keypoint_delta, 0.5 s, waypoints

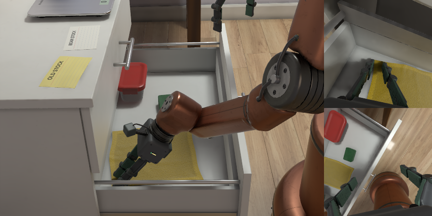R 195 597 1287, 0 100 0, 73 0 68, 138. L -144 842 886, -60 80 1, -4 -4 100, 30. Camera 869, -2 57 82, 100 4 0

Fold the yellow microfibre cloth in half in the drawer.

R500500500 L498504500500500491499500511
